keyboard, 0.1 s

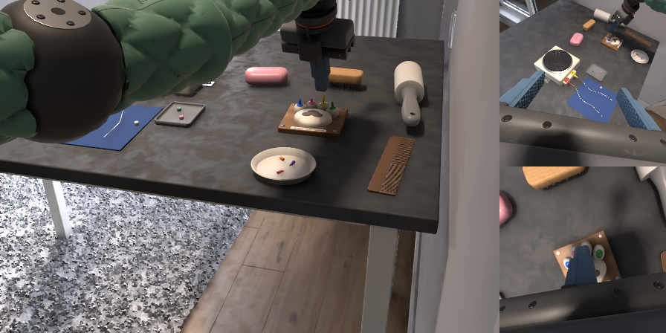R 113 382 928, 14 95 27, 89 0 -45, 0. L -374 174 973, 81 56 17, 15 8 -99, 110. Camera 444, -2 51 86, 100 4 0

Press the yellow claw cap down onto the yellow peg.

R> a1 f1 s2 k1 j1
